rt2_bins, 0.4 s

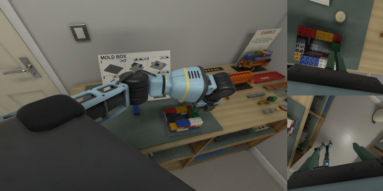R 368 -330 332, 0 0 -100, 0 -100 0, 110. L 577 15 100, 17 15 -97, 67 -74 0, 7. Base. Head 33 45. Camera 127 44 566, 59 38 -71, 54 -84 0

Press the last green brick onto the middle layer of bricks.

0 128 128 128 128 128 128 0 128 129 128 102 158 126 254 128 128 128 128 128
